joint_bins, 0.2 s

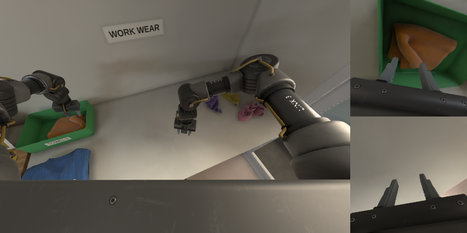R joints 85 5 -113 104 -68 -10 17, 424 -52 131, 0 0 -100, -18 -98 0, 49. L joints 85 48 -123 49 -59 3 117, 554 654 129, 2 29 -96, -33 90 27, 48. Torso joints 843. Base. Head 0 56. Camera 122 0 746, 56 0 -83, 0 -100 0

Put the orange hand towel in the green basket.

128 128 128 128 128 128 128 114 140 142 133 153 123 115 133 118 128 128 128 128 128 128
